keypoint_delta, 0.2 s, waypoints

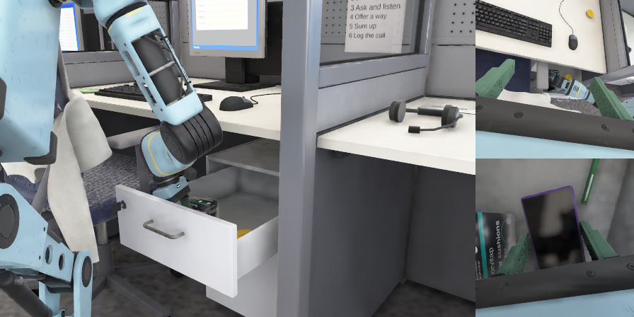R -145 491 1047, 34 93 -12, -29 -2 -96, 71. L -488 -198 1128, 67 63 39, 66 -26 -71, 110. Camera 530, 0 28 96, 100 1 0

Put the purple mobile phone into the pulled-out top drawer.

R496510501497500495505502513 L500500500
